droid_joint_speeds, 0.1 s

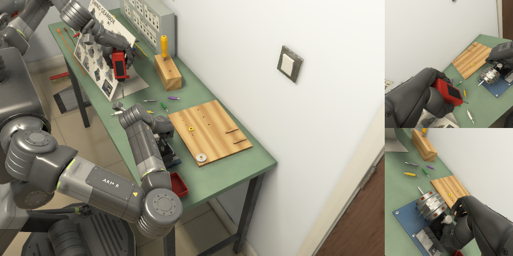R joints 63 46 -74 131 39 -79 61, 401 -103 94, 1 1 -100, 94 34 1, 18, tips 17 24 106, 17 70 108, 6 44 74, -10 39 64, -21 39 58. L joints 112 46 -83 134 78 -87 78, 369 109 285, 0 0 -100, -98 19 0, 35, tips 5 -20 123, 22 -69 125, 5 -71 126, -13 -71 122, -27 -67 109. Torso joints 285. Base. Camera 77 -841 992, 37 59 -72, 86 -51 3

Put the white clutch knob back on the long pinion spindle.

[0.10, -0.02, 0.04, 0.03, 0.13, -0.11, -0.06, 0.81, 0.000, 0.000, 0.000, 0.000, 0.000, 0.000, 0.000, 0.000, 0.000, 0.000, 0.000, 0.000, 0.000, 0.000, 0.000, 0.00, 0.00, 0.00, 0.00, 0.00, 0.00, 0.00, 0.79, 0.000, 0.000, 0.000, 0.000, 0.000, 0.000, 0.000, 0.000, 0.000, 0.000, 0.000, 0.000, 0.000, 0.000, 0.000, 0.000, 0.000, 0.000, 0.00]
